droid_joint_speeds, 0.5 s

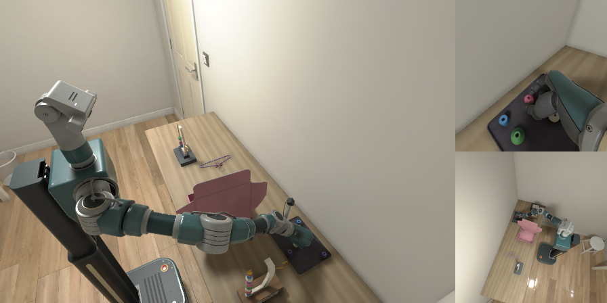R joints 81 34 -127 54 -142 33 -29, 764 -340 31, 55 24 -80, 41 -91 1, 9, tips 15 29 124, 15 63 125, 7 44 65, -10 41 57, -22 41 52. Torso joints 723. Base. Camera 239 -722 1000, 31 70 -65, 90 -43 -4

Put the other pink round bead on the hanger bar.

[0.40, 0.19, 0.16, 0.38, 0.29, 0.36, -0.42, 1.00, 0.000, 0.000, 0.000, 0.000, 0.000, 0.000, 0.000, 0.002, -0.001, -0.001, 0.005, -0.003, 0.000, 0.000, 0.000, 0.001, 0.000, 0.000, 0.000]
